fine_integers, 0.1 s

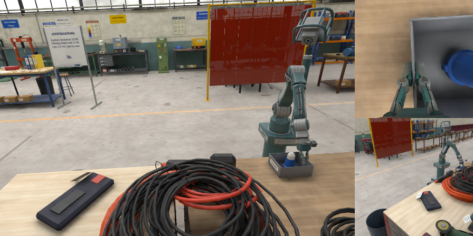R 578 -83 920, 50 4 -87, 10 -100 0, 3. Base. Camera 1551 -697 1609, -92 -6 -39, -5 100 -4
57794,-8343,91951,-30112,-1471,-8071,264,0,0,0

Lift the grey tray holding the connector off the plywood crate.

57800,-8350,92792,-30106,-1473,-8077,0,0,0,0
